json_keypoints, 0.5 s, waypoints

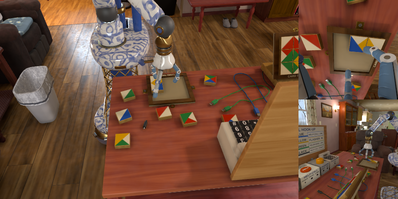R 444 235 857, -1 0 -100, -90 43 1, 126, tips 0 -112 126, 44 25 147, -44 25 147. Base. Camera 1139 129 1426, -72 4 -69, 10 99 -4
{"arm": {"points": [444.6, 235.0, 976.8, 509.5, 203.7, 856.2, 377.6, 266.2, 857.4], "thumb": [0.0, -111.7, 126.5], "index": [44.1, 25.4, 146.7], "middle": [-43.7, 24.9, 146.8]}, "base": [0.0, 0.0, 0.000]}

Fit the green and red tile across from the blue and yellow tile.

{"arm": {"points": [571.2, 279.1, 970.6, 597.2, 211.0, 850.4, 544.4, 347.4, 850.7], "thumb": [0.0, -111.2, 126.5], "index": [44.1, 25.5, 146.6], "middle": [-43.8, 25.0, 146.8]}}
